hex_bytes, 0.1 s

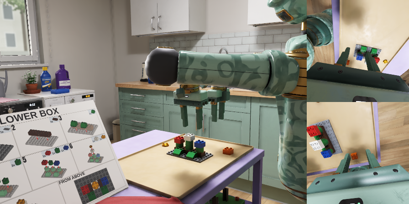R 265 262 1177, -1 100 0, 66 1 75, 48. L 130 238 976, 7 99 8, -75 0 66, 47. Base. Camera 401, 0 16 99, 100 3 0

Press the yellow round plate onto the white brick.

8C47988448037FE79A9038B87E086680B876800917800800800
